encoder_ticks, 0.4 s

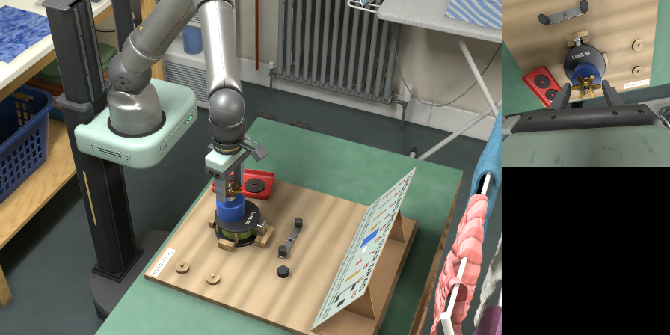R joints -13 34 -60 102 32 64 130, 463 -257 150, 0 0 -100, -15 -99 0, 60. Torso joints 527. Camera 992 -1269 1190, -32 69 -65, 91 42 -1
1901,2430,1364,3207,2417,2773,3530,60,527

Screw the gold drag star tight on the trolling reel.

1905,2426,1370,3207,2412,2771,3509,66,527
